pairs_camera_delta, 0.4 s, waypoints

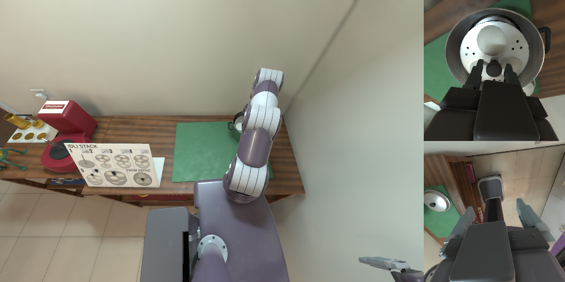R 403 351 360, 0 49 87, 9 87 -49, 94. L 233 -122 968, -1 50 87, 85 46 -26, 48. Base. Head 85 60. Camera 920, 0 -49 -87

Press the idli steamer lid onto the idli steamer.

R: position x=+0 y=+0 z=+0 rotation rx=+0.1 ry=+0.0 rz=+0.0 | L: position x=+4 y=+13 z=-51 rotation rx=+0.0 ry=+2.2 rz=+4.0 | base forward=+0 left=+0 turn_left=+0.0
